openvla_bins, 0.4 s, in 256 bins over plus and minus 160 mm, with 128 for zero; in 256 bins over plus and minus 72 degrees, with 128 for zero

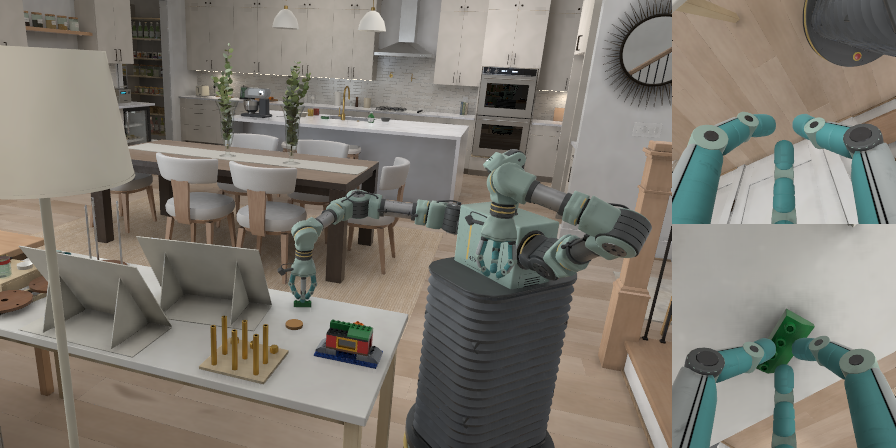R -120 260 1854, -5 95 30, -8 -30 95, 18, tips 0 -17 146, 14 8 146, -15 9 147. L 408 121 1339, -5 95 30, 30 -27 91, 18, tips 0 17 146, 15 -9 146, -14 -8 146. Base. Camera 833, 5 -95 -29

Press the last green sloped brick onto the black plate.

128 128 127 128 128 128 9 128 133 128 124 125 128 134 125 128 128 128 128 128 128 128 32 128 128 128 128 128 128 128 128 128 128 128 128
